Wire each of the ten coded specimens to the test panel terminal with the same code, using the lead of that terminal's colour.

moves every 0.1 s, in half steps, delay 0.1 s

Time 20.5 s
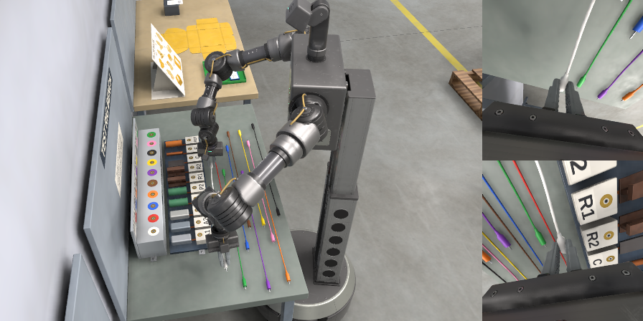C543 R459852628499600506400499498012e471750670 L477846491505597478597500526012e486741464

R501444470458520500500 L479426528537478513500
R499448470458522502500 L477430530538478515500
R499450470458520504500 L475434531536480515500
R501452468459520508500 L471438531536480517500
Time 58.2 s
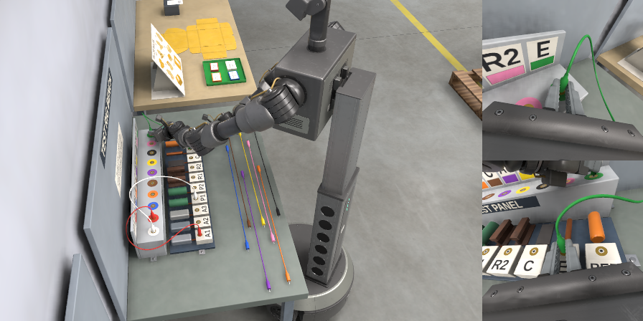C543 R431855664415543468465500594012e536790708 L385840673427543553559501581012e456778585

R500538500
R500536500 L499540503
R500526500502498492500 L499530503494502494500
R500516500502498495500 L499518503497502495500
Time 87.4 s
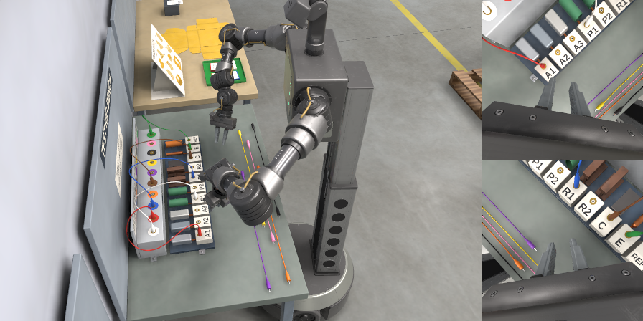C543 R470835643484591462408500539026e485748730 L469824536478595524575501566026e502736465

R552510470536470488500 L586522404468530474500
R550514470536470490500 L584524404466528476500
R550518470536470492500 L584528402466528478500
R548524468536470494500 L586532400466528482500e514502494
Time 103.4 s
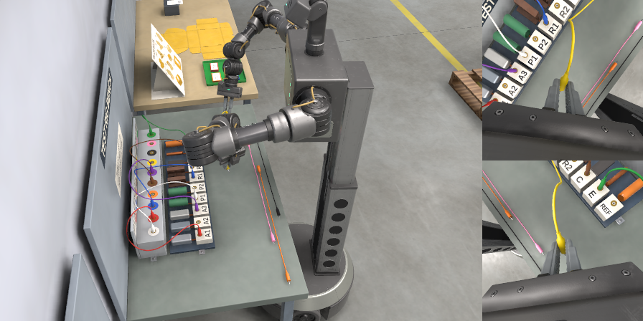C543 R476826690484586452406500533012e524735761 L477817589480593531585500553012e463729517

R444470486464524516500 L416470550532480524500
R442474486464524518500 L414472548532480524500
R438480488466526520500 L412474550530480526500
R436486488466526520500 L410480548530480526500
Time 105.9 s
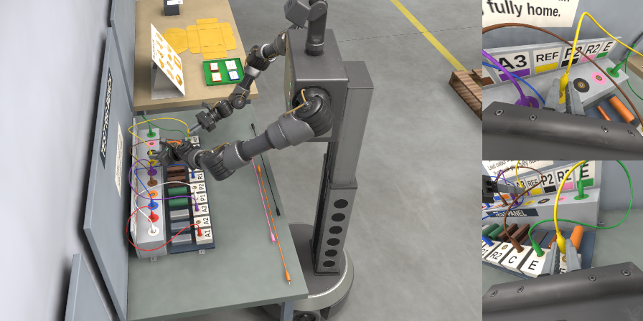C543 R428850680420529448446500584012e517779736 L393834624419544540544500590012e475773546

R500516500 L500516500
R500516500 L500516502
R500520498 L500522500
R500530500502500496500 L500532500498500496500
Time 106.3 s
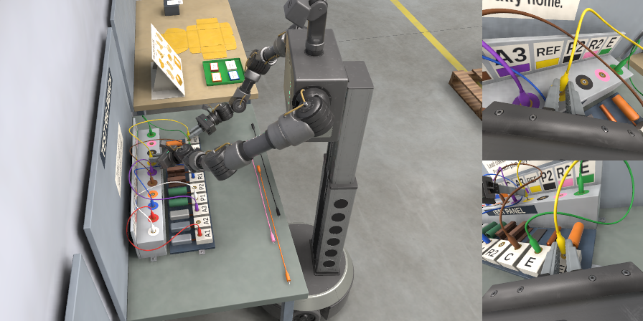C543 R428853680419527448446500584012e517783732 L393838624419543540544500590012e477775548

R498538498506500492500 L500538500496500492500
R498540498 L500538500496500490500
R498538498506500492500 L500540500496502490500
R498538498
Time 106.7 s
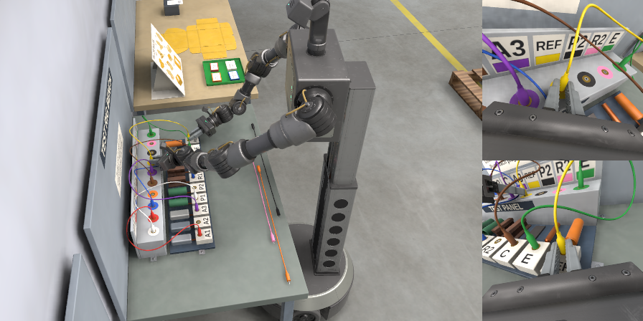C543 R428856680419528448446499584012e516785729 L393840624419543540544500590012e479776552

R498536498
R500526500502500492500 L500530500496500490500
R500516500502500496500 L500518500496500494500
R500508500500500498500 L502510500498500496500
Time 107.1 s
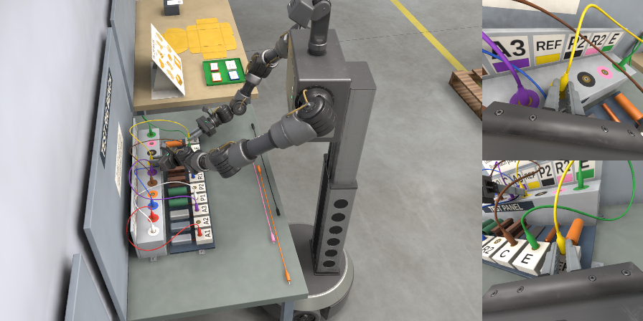C543 R428856680419528449446499584012e516785729 L393840624419543540544500590012e479777552

R500500500 L502504500498502498500
R500498500500498500500 L502500500
R500496500
L502498500500500500500
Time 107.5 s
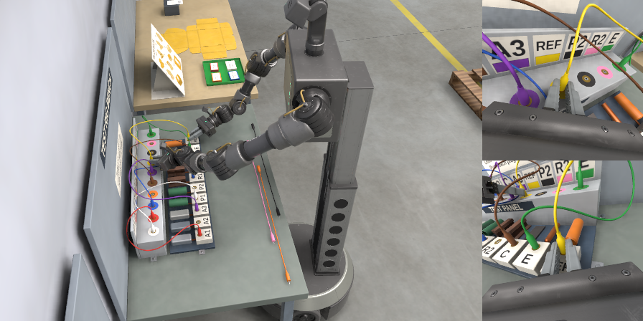C543 R428856680419528448446500584012e517785731 L393840624419543540545500590012e478776549

hold
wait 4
L504496500
hold
hold
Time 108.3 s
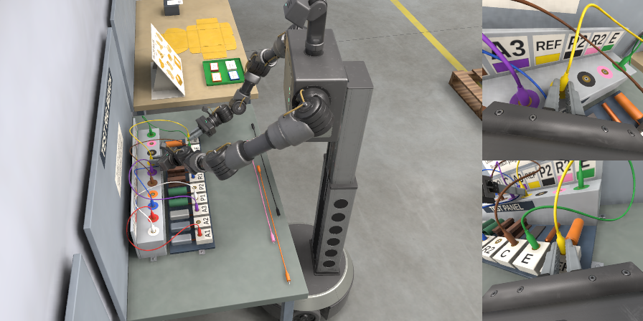C543 R428856680419528448446500584012e517784731 L393840624419543540544500590012e478776549

R502498500500500500500
hold
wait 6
R502498500500500500514 L504496500500500500514
hold
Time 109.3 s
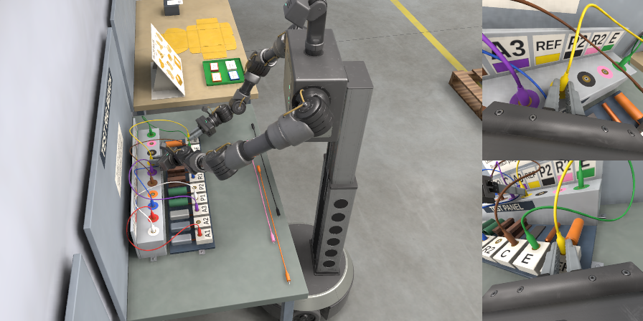C543 R428856680420529448445500584012e517784731 L393840624419544540544500590012e478776549

hold
hold
hold
R506496504 L512492492
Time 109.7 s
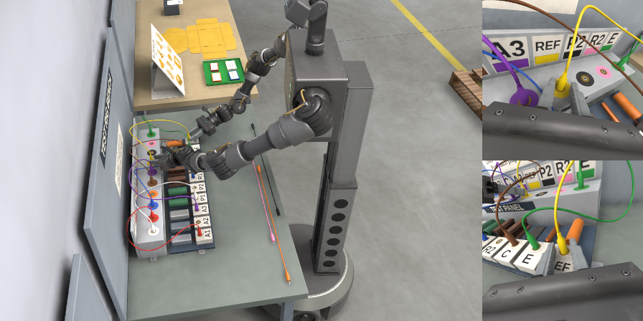C543 R428855680420528448446500584026e517784731 L394840624419543540544500590026e478776549

R518486512 L532476484
R532472518504498494500 L560458472498504496500
R540458520510492486500 L584442464496510488492
R546448518516484480500 L602440454492514482500
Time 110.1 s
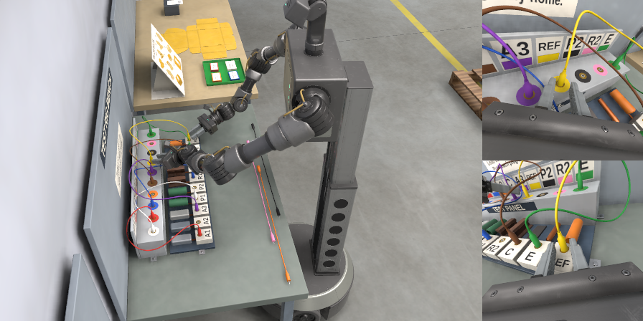C543 R431853682420530448445500584026e519781736 L400836621420545540545500589026e476774539

R550448516518480476500 L610452448488518478500
R554452512520476476500 L614468442484522476500
R558454510524474474500 L618478436482524474500
R564460506526472474500 L616488434480524472500e504450424
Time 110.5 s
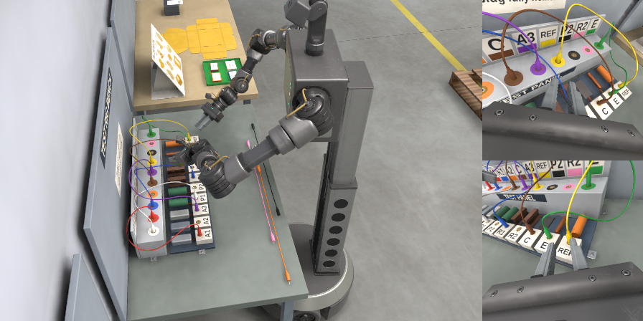C543 R441843685433548444435500576026e520762750 L422826611432559545555500583018e475765516

R566464506528472474500 L614494430478524472500e500444438
R568474502528472474500 L608500430478524472500e498444452
R566480502530472476500 L604506432476524474500
R566486500532470476500 L602510430474524474500
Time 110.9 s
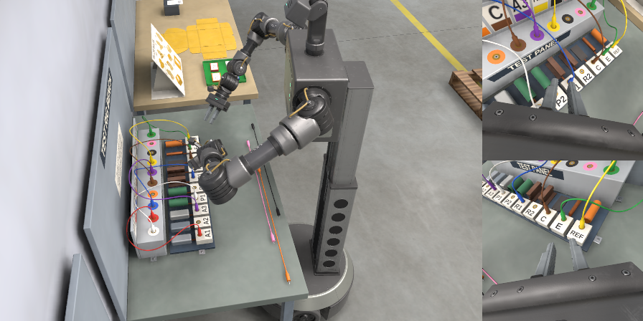C543 R455836686454569444422499563026e522746757 L445824597452575545568500573018e476755502

R566490500532470478500 L600512430472524474500
R566494498532472480500 L596514430472524476500
R566498498534472482500 L596516428472524478500
R564504496536472484500 L594518428470524478500e486468502
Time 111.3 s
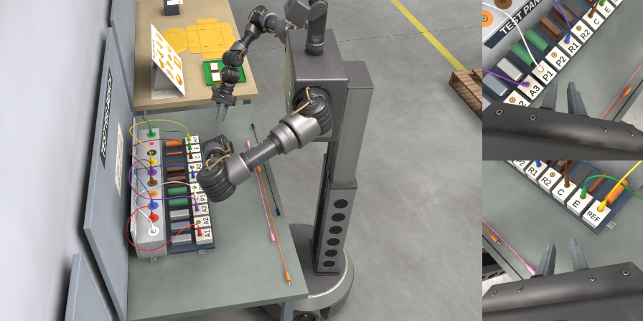C543 R468833686475585454411499546026e519740758 L465825583472589537580500560018e475747497

R564508494536472486500 L594520426470524480500e486472514
R564514494538472488500 L594522424468524482500
R564518494538472488500e426506458 L594526424468524482500
R564522492538472490500e416514444 L594528420466524484500
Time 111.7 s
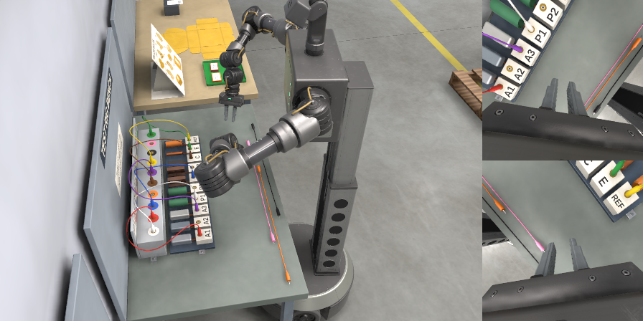C543 R481834685491596473404499529026e510739754 L484829569489597522589500546018e473742498

R560528492538474492500e412528428 L594532418466524486500
R558536492538474494500e408540410 L594538418466524486500e484528554
R556544490538474496500 L596544416466524488500e480534568
R548552488536474500500 L594552414466524490500e488554572
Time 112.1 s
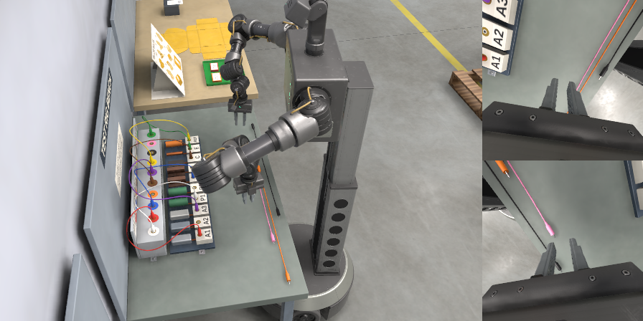C543 R494840684499600498400500510026e494744741 L503835552500600500595500531018e471745505

R536560488532476500500e423560366 L586558420470520492500e500566576
R522558492528480500500e441550376 L570564434474516494500e508570568
R510552494522484502500e460538396 L550566452480514498500e516568550
R504540498516488502500e476528422 L530560472484510498500e522558528
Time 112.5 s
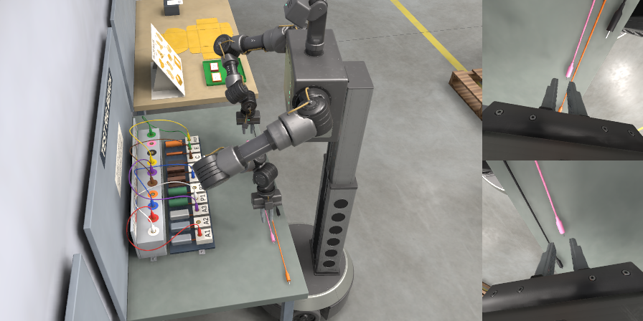C543 R502851682498598520400500493026e478756716 L520847537504598480599500517018e470757518

R502528500510492502500e484516446 L514546488490506498500e518540514
R500516500506496500500e490508468 L504528496494502500500e510522506
R500508500
hold
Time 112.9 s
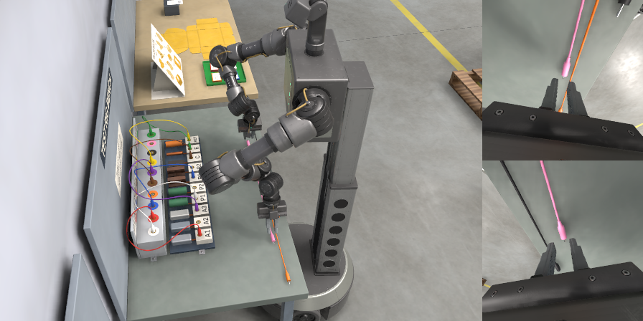C543 R502858681495596528401499486026e475760704 L524857533503596472599500512018e474766522

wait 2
L500500500
hold
L498502500
R502500502 L498502500
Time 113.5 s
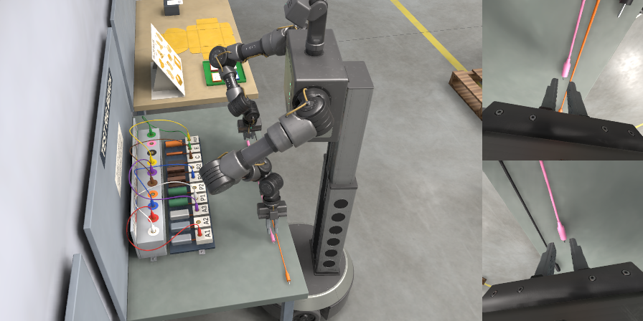C543 R502858681496596529401500486026e475760704 L524857533503596471599500512018e474766522

hold
hold
hold
R498516500 L502516502500498498500
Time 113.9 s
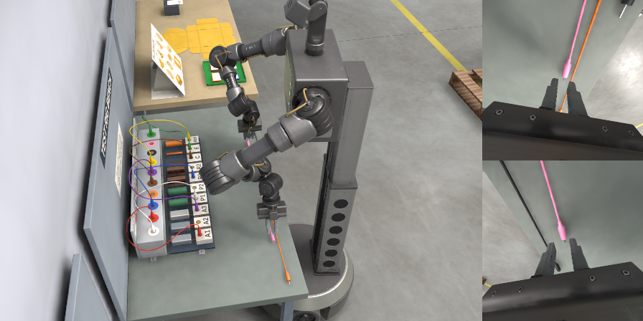C543 R502858682496596529401500486026e475760704 L523857533503596471599500512018e474766522

R496532502500498500500 L506532504500496498500
R496540502 L506540504500496500500
R496536502500498500500 L504536504500496500500e522526484
R500530500 L502530502e524524478
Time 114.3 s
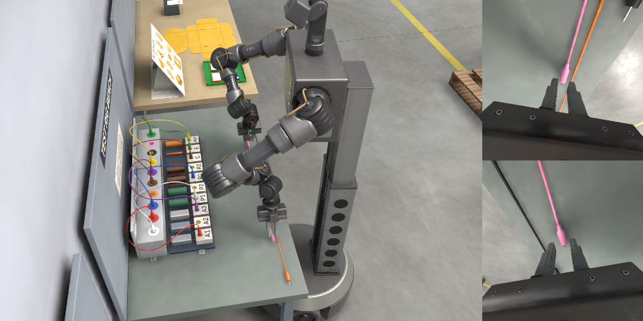C543 R502863682496596529401500486026e477763705 L524862533505596471599499514018e476769520

R500522500500500500474e514518506 L502522500500500500482e522520478
R500512498e510512506 L500512500
Re506506504
hold
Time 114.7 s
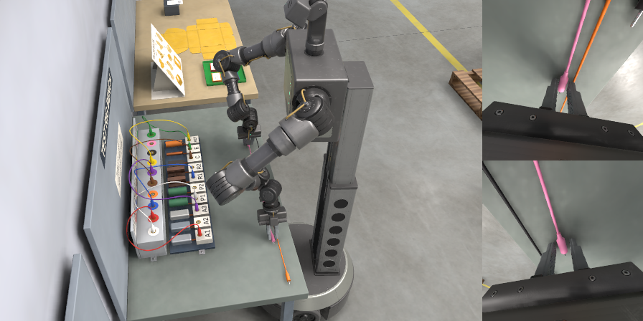C543 R502868682496596529401500485023e479766706 L525867533505596471599499514013e480773517

hold
hold
R500494500 L500496502
R500472494498500500500 L492474510502498500500
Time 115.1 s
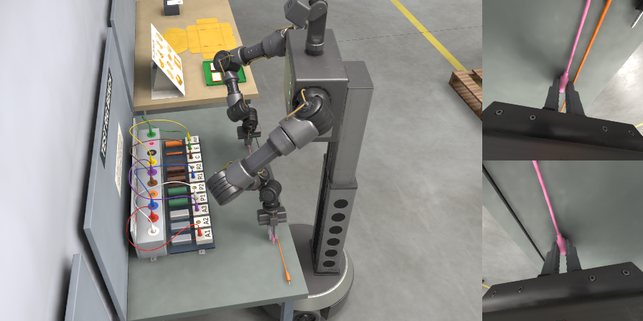C543 R502868682496596529401500485012e479766706 L524867534505596471599499514012e480773517

R498444486494502500500 L482448522506496502500
R490414478484510498500 L460426540516490504500
R482396476472520496500 L442418552528482506500
R468392474464524496500 L430422562534478508500
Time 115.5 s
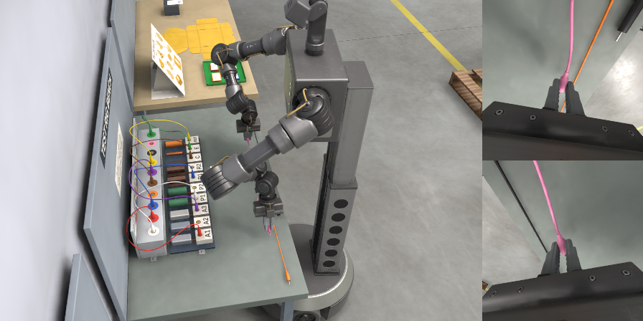C543 R500855679497598521401499490012e477760708 L519856539504598479598500519012e476767517

R460400474462526498500 L428432564538478510500
R450408476460526500500 L430440566538478512500
R446418478460526502500 L432448564538478512500
R440426480460528506500e568444590 L432456564536478514500
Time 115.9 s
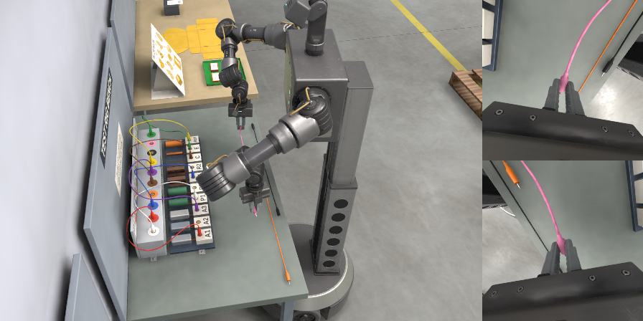C543 R492835674500600495400500508012e482741729 L504842552498600505594500535012e474751501

R436436482462528506500 L434462562536476516500
R430442482462526508500 L434466562536476518500
R428446482462526510500 L436468562534478520500e536512456
R428450484462526512500 L434470564534478522500e536522466
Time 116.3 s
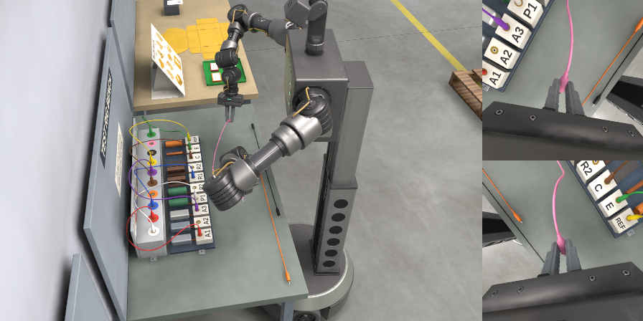C543 R478822670491595470404500527012e495732745 L491834565485595527587499549012e481748489

R426454486462528514500 L436472564534478522500
R422460486464528516500 L436474564532478524500
R420464486466528518500 L436476564530478524500
R418468486466528520500 L434478564530478526500
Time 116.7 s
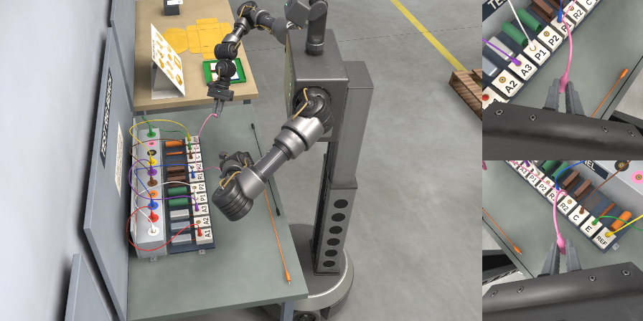C543 R463813667475583450411500545012e506732753 L478828579466583544579500562012e487754484

R416472486468528520500 L432480564530478526500
R412474488468528522500e508524500 L432482564528480528500
R412478488470528522500 L430484566526480528500
R408482488472530524500 L428486570524480528500e536594564
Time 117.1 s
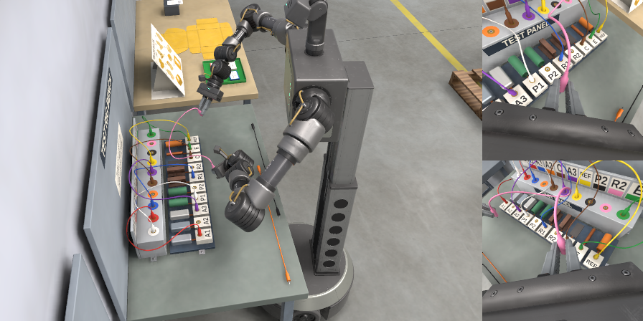C543 R445807665453565440421500562012e510736754 L464824592446566552569499572012e497770486

R404486486472530526500 L426488570524482530500e524584578
R398492486474532526500 L424490576522486530500
R392500486476532526500 L420494580522488530500
R386508484482532526500 L414498588520494526500
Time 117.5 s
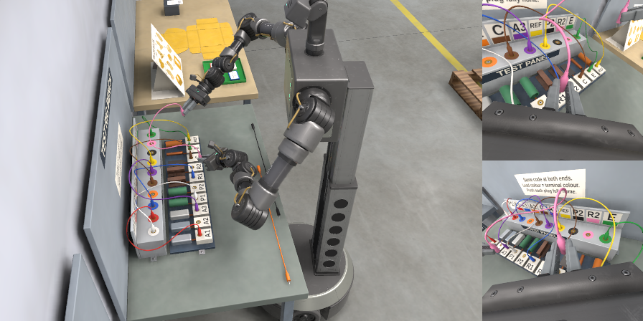C543 R425804663431544443436500577012e507745750 L449821607429544555561500579012e501786500

R380518483486534522500 L412506592516498522500
R380534481490534514500 L416524596
R388554480496530506500e440560406 L432548590504500504500
R408576480500524500500 L474578564
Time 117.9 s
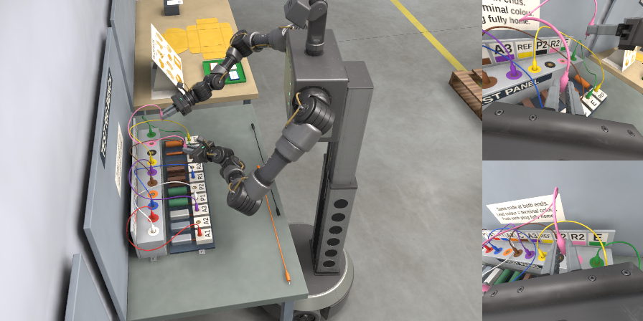C543 R401809660415529456455500589012e498760737 L431823625423530557559500580012e497792520

R432590482500518500500 L520600534
R462594484 L546602512498500500500
R484586486502504500500 L546584500
R496566492502502498500 L530562498
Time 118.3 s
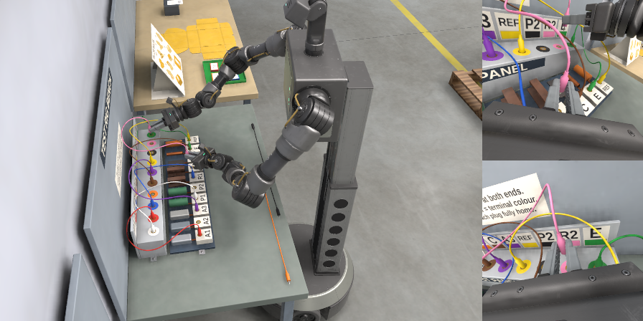C543 R388826658411528465464500593012e490771719 L433841631423529557559500581012e501798534

R498548494 L516546500
R500526498 L506524500
hold
hold
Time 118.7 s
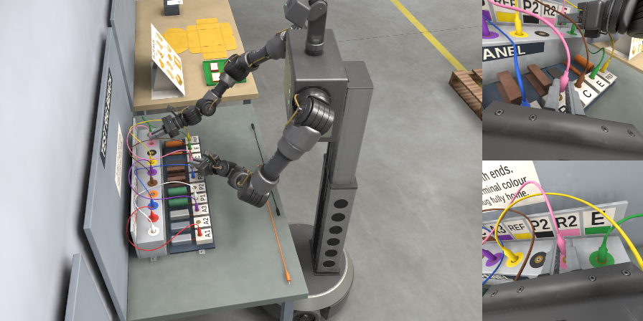C543 R387834657411529466465500593012e490777712 L436849631423529557559500581012e506801537

L502500500
hold
hold
R498508500498500500500 L498506500
R498516500 L498512498
